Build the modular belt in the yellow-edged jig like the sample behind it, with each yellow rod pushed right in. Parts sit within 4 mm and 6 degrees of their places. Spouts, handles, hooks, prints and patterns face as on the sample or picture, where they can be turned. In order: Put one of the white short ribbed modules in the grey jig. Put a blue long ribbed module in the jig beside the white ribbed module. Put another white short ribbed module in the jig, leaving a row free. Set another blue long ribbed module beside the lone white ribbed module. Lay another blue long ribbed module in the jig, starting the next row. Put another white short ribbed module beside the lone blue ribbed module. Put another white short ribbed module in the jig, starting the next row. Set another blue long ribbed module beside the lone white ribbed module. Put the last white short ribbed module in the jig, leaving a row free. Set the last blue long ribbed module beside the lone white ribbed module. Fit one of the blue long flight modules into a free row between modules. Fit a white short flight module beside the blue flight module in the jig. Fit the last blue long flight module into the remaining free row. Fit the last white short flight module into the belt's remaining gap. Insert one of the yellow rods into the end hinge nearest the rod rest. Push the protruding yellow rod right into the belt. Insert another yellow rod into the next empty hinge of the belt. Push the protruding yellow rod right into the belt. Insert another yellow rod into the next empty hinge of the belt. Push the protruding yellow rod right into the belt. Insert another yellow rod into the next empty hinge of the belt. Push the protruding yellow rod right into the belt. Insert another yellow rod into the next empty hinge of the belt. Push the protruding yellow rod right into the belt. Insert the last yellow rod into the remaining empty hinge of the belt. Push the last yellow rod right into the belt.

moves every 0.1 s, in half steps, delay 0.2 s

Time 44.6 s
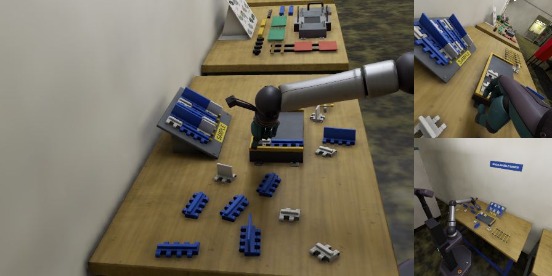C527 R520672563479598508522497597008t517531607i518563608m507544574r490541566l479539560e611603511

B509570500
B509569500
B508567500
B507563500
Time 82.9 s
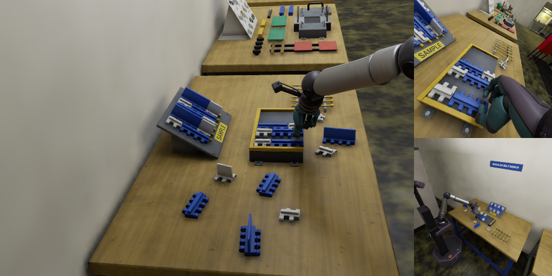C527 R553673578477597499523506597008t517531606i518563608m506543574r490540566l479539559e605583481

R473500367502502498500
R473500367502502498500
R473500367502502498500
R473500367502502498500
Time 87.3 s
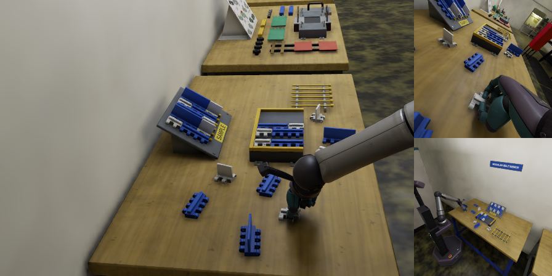C527 R538689505480598506528500596000t518536605i519558608m506543568r490540561l479540555e609589445

R502450512t500504498m500500497l500501498
R504436531i501496498r500501498l500501498
R503428557498498502500t500503499m500501498r500501498
R503430587l500501499
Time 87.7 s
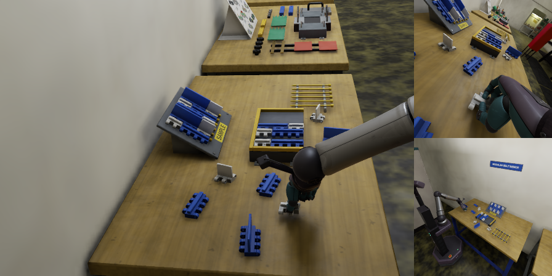C527 R538682507480598506528500596000t518536605i518558608m506544564r490541558l479541552e613586448

R502440609498498502500t500504499i501495498m500501499r499501499
R504454626498498502500
R503468633r499502499
R504480638498496502500
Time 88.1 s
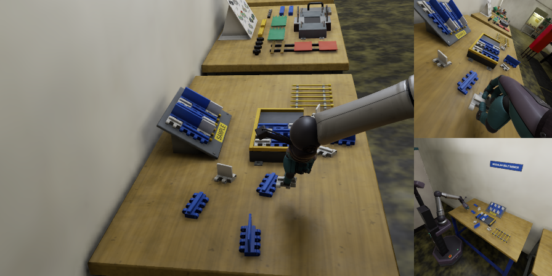C527 R538671524479598504527502596001t518536606i519558608m506545563r490542556l478542551e614582457

R502490637
R502494639498496502500t500505498
R502498637i501494497
R504498640498498502500t500506497i501493496
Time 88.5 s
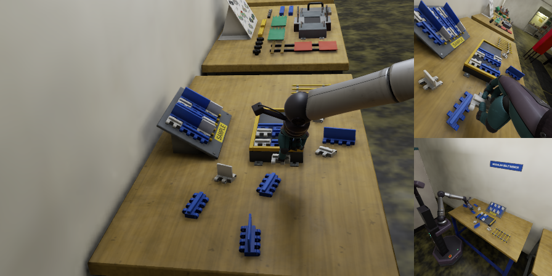C527 R538669548479598502525503597000t518536606i519558608m506545563r490543556l478542551e607583467

R504498638498498502500t501507497
R504498638498498502500t501508496i501492495
R504498638500496502500
R504498638500496502500
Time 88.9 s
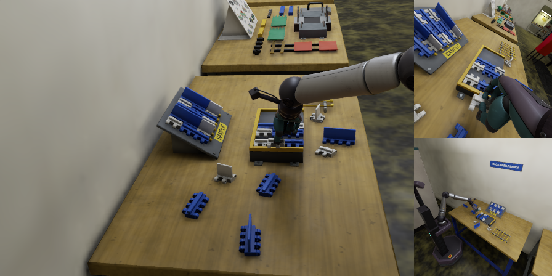C527 R538669572479598500523505597000t518536606i518558608m506545563r490543556l478542551e598587481

R504498640
R502500637498498502500
R502502637498498502500
R503506633498498502500
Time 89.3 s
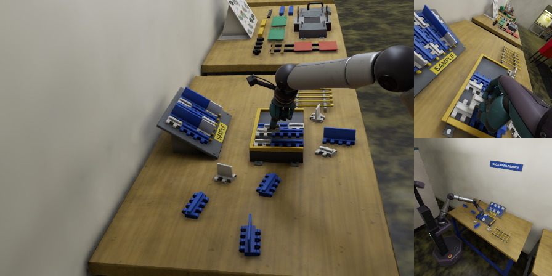C527 R538669597478598499521506598000t518536606i518558608m506545563r490543556l478542551e593593499

R503508631498496502500
R504512611
R503514583
R502512549
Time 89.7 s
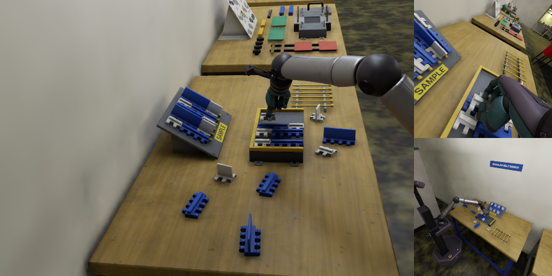C527 R538671620478598496519508598000t518536606i518558608m506545563r490543556l478542551e591605518

R501506522t500505498i501494497
Rt500503499i501496498
Rm500500501r500500501
Rl501499501
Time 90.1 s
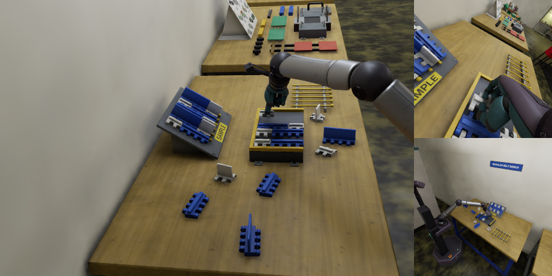C527 R538672627478597496519508598000t517536606i518558608m506545563r490543556l478542551e591609524

Rm500500502
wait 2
R501498494
Rr500499501l500500501
hold
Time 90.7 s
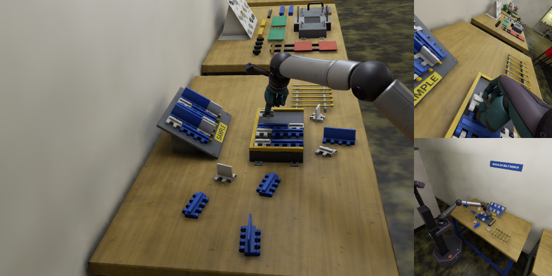C527 R538672627478597496519508598001t517536606i519558608m506545565r490543557l479541552e591609524

hold
hold
R498504498500504502500
R497512496500506502500
R497518496500506502500
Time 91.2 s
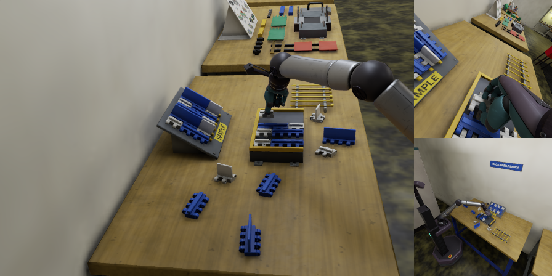C527 R538673626477597496520508598001t517536606i519558608m506545565r490542558l478541553e591609524

R500520498
R502518498
R502518498
R503514494
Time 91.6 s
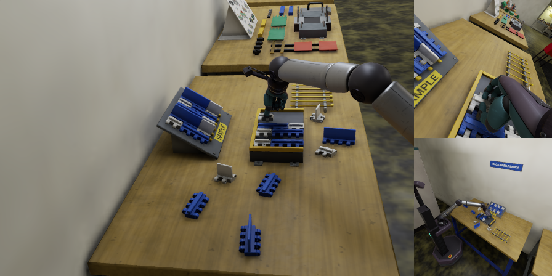C527 R537676626477597497522509597001t517536606i519558608m506545565r490542558l478541553e589610524

R503510492
hold
hold
R501498496
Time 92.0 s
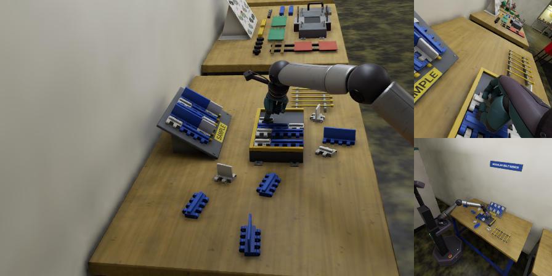C527 R537679625476597497522509597001t517536606i519558608m506545565r490542558l478541553e589610523

hold
hold
R502498498t500502499i500497498
Rt500501500i500499500
Rt500499500i500501500
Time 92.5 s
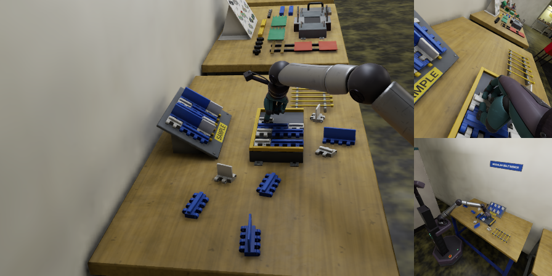C527 R537679625477597497522509597001t517536606i519558608m506545565r490542558l478541553e589610523

Rt500496501i500503500
Rt500496500i500504500
hold
Ri499503500m500499504r500500502l501499502
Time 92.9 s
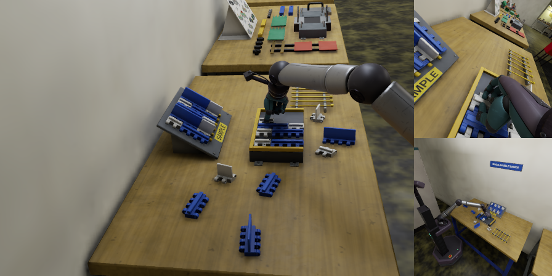C527 R537679625477597497522509597004t517533607i518560608m506545565r490542558l478541553e589610523

Rm500499507l500499504
Rm500499507r500499506
R502496498m500500505l500500503
R500492498r500499504
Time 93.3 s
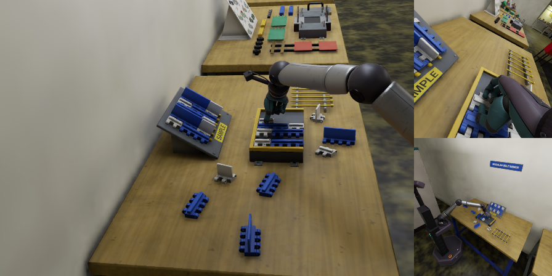C527 R537679625477597497522509597007t517531606i518563608m506544570r490542560l478540555e589610523

R499482496500498500500m500500502r500500502l501500502
R494472487502494500500r500500502
R477470459502484500500
R457476426502470500500l500499501
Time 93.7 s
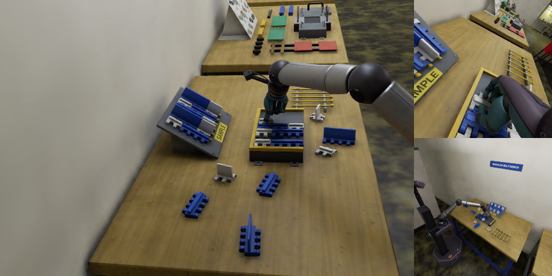C527 R537677624477597497522509597008t517531606i518564608m506543573r490541565l478540558e589609522

R440482400502460500500
R436488389502456500500
R434492387502454500500
R432494386502454500500
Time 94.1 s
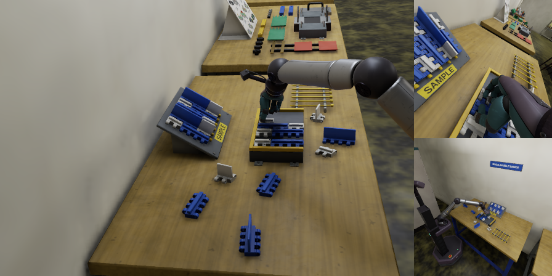C527 R529673612477597494504507600008t517531606i518564608m506543574r490541566l478539559e591601514

R430496386504454501500
R432498386504454501500
R432498386502454500500
R434498387502454500500
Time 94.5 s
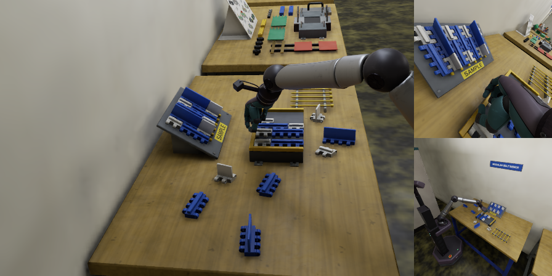C527 R517673592480597490476505597008t517531606i518564608m506543574r490541566l478539559e594595506

R432498386502454500500
R432498384502454500500
R432498386502454502500
R432498386502454502500
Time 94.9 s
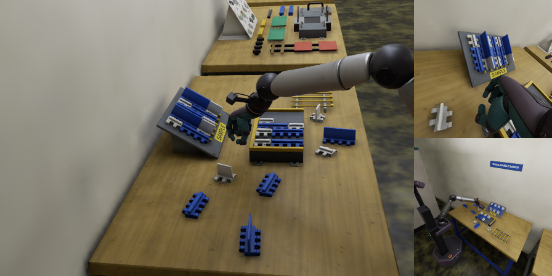C527 R505673571484598486450504586008t517531606i518564608m506543574r490541566l478539559e595593503

R432500386502454502500
R432502386502454502500
R432508388502454502500
R434514389502454502500
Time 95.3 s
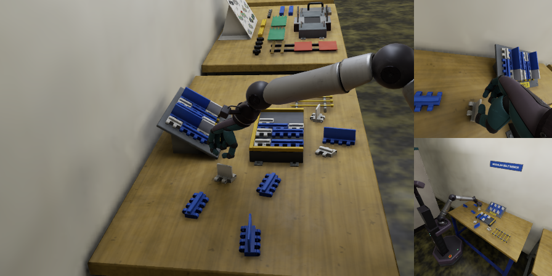C527 R493673551487598483427502569008t517531606i518564608m506543574r490541566l478539559e594593502

R437526393502456502500
R442532402501460504500
R457538428499470504500
R474536454500482502500
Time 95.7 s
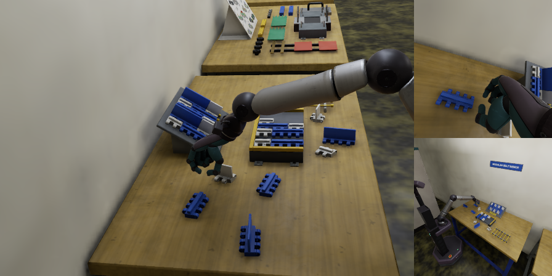C527 R481676531492598482411501546008t517531606i518564608m506543574r490541566l478539559e590597503

R488524480
hold
hold
hold
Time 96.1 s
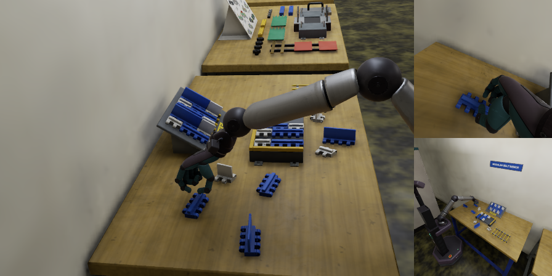C527 R476682523493598481407500536008t517531606i518564608m506543574r490541566l478539559e587601503

hold
hold
hold
R504498502
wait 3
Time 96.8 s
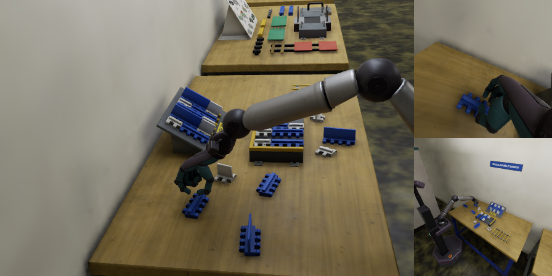C527 R476682523493598481407500536008t517531606i518564608m506543574r490541566l478539559e587601504

R502512500
R500526498500498500500
R500536498
R500534498
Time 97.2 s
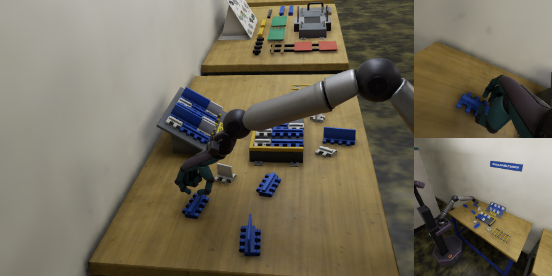C527 R476684523493598481407500536008t517531606i518564608m506543574r490541566l478539559e586601504

R502526500
R502516500
R504510501
hold
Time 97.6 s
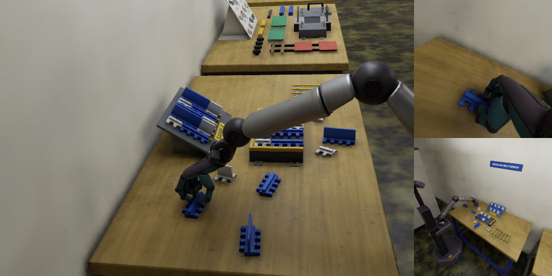C527 R476689523493598481407500536008t517531606i518564608m506543574r490541566l478539559e585603505

R502500500
Ri500499499
hold
Rt501504500i501495500
Rt500505500
Rt500504500i500495500
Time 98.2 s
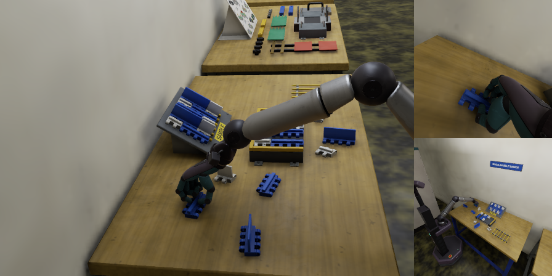C527 R476689523493598481407500536007t517531606i518563607m506543574r490541566l478539559e585603505

Rt500501500i500497500
Rt501505497i502493496m500500499r500500499l501500499
Rt502514491i503486490m500500497r500500497l501500497
Rt502518488i504483487
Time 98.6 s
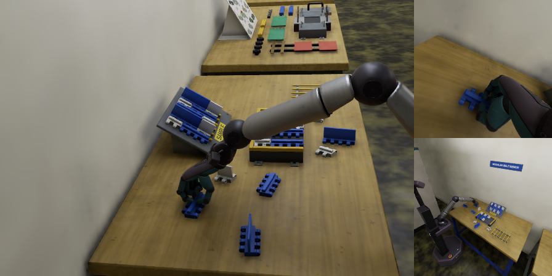C527 R476690523493598481407500536001t518535606i519558608m506543574r490541566l478539559e585603505

Rt501513492i502487491m500500497r500500497
Rt501510495i501488494m500500497r500500497l501501497
Rt500506497i501493497m500500497
R502496500t500505498i501494498m500500497r500500497
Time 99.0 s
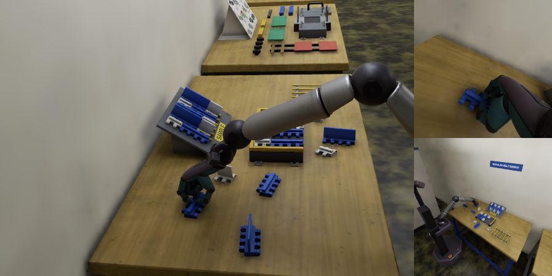C527 R476690523493598481407500536000t518535605i518557607m507543570r490540562l479539556e585603505

R502490500t500504498m500500497r500501497l500500498
R504478502i501495497m500500497l500500498
R505460505500502502500t500503498i501496497m500500497r500501497l500500498
R513444512500506500500t500503499i501496498l500501499
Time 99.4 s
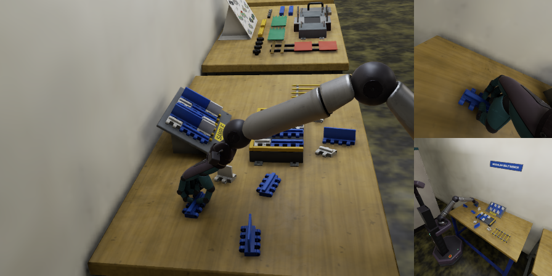C527 R476688523493598481407500536000t518535606i518557608m507543566r490541559l479540553e585603505

R526430530498512500500m500501498r500501498
R542428550498520498500i500497498l500501500
R561432570498528500500m500501500r500501500
R574444586500534498500t500503499
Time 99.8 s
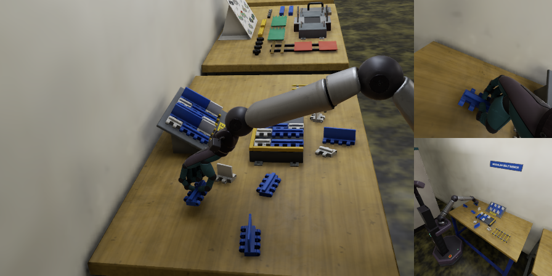C527 R480678528492598481409500542001t518535606i519557608m507544563r490542557l478541552e590598503

R582458595498538498500m500500501
R584470600498540498500
R586482602498542498500
R586492602498542498500
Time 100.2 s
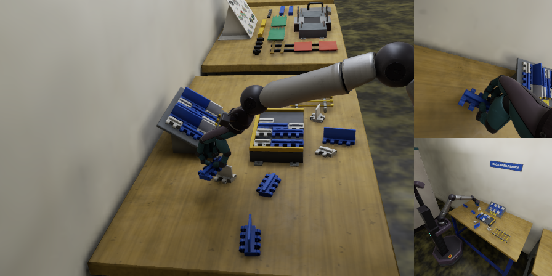C527 R493670544488598482420502561001t517535606i518557608m507544564r490542557l478541552e598591502

R588498602498542498500
R588498602498542498500i501496498
R588498602498542498500
R588498602498542498500
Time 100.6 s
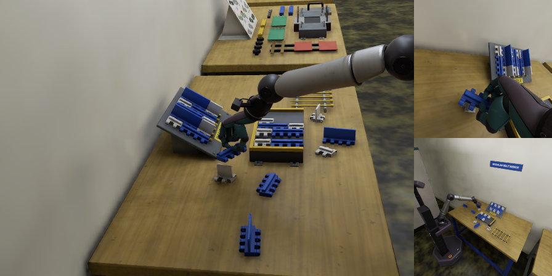C527 R508669562485598484439503579001t517535606i518557608m507544564r490542557l478541552e602588501

R588498602498540498500
R588500602498540500500
R586500602498542500500
R588500602498542500500
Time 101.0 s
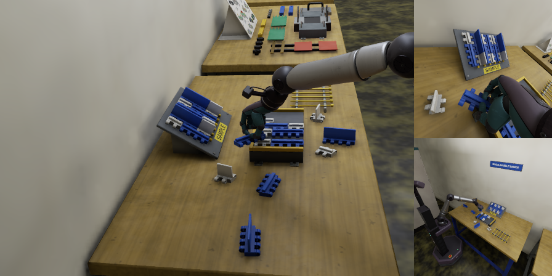C527 R523669580482598487460505592001t517535606i519557608m507544564r490542557l478541552e604587503

R586498600498542498500
R588498602498542500500
R586502600498542500500
R586504602498542500500
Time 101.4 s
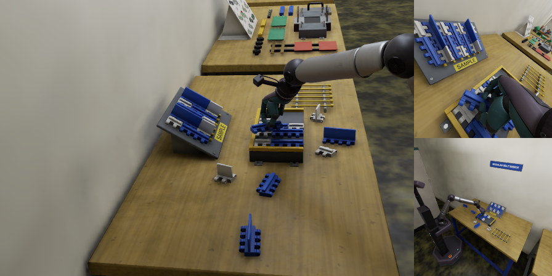C527 R538669599480597490485507599001t517535606i519557608m507544564r490542557l478541552e603590507

R582508595498540500500
R577510591498536500500
R561512570498528500500
R544514548498520500500
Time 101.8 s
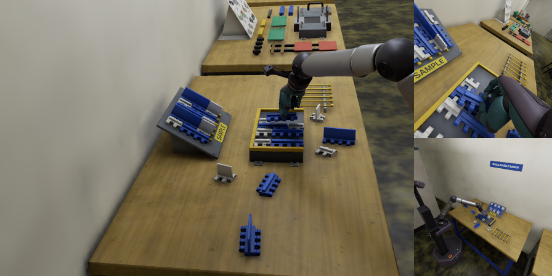C527 R552670616478597494510508599001t517535606i519557608m507544564r490542557l478541552e600594514

R523510525500512500500
R511504509
hold
hold
